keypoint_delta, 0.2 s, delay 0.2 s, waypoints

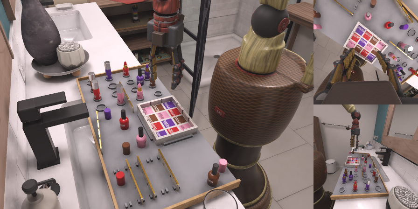R 25 435 675, 1 100 0, -87 1 49, 65. Base. Camera 648, 0 63 78, 100 0 0

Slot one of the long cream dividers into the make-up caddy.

R456520544458500537542499468 B500501500
